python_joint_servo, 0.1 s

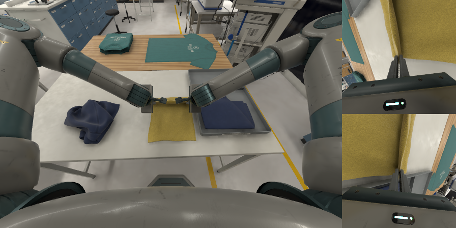R joints 102 27 -124 131 -139 73 28, 579 -106 875, 60 5 -80, 80 0 60, 5. L joints 101 27 -123 131 -140 73 28, 578 104 874, 59 -5 -80, -80 0 -60, 5. Torso joints 670. Base. Head 0 54. Camera 128 0 1384, 58 0 -82, 0 -100 0
right.servo_j([1.786, 0.472, -2.168, 2.291, -2.434, 1.267, 0.495])
right.gripper.move(0.005)
left.servo_j([1.768, 0.478, -2.149, 2.292, -2.435, 1.279, 0.481])
left.gripper.move(0.005)
torso.move(0.670)
base.move(0.000, 0.000, 0.000)
head.move(0.000, 0.951)

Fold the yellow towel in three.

right.servo_j([1.729, 0.457, -2.194, 2.324, -2.555, 1.342, 0.564])
right.gripper.move(0.007)
left.servo_j([1.712, 0.461, -2.173, 2.324, -2.553, 1.355, 0.549])
left.gripper.move(0.007)
torso.move(0.669)
